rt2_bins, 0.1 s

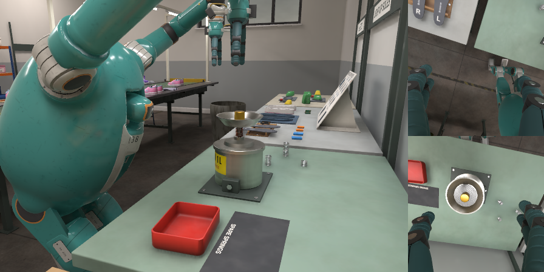R 438 -40 332, 0 0 -100, 3 100 0, 126, tips 0 -74 146, 12 73 147, -12 73 147. L 354 361 322, 0 0 -100, 0 -100 0, 126, tips 0 75 145, 12 -74 147, -12 -74 147. Base. Camera 441 -880 333, -10 97 -24, 99 11 -1

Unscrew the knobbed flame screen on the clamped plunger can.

0 129 126 126 128 128 104 37 128 128 128 128 128 128 128 128 128 128 128 128 128 128 128 0 128 128 128 128 128 128 128 128 128 128 128 128
